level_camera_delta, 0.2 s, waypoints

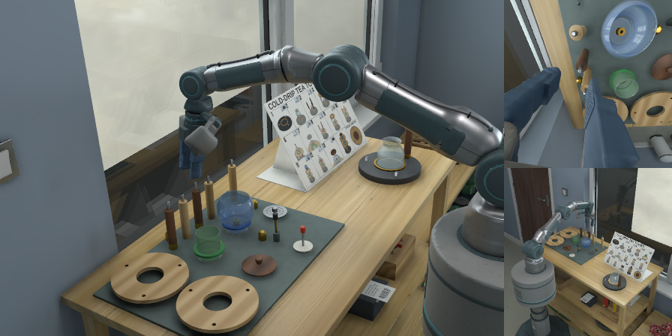R -184 756 1435, -12 99 -7, 55 1 -84, 42. Base. Camera 946, -2 46 89, 100 4 0

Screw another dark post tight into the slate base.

R500504500500502500500 B501501500
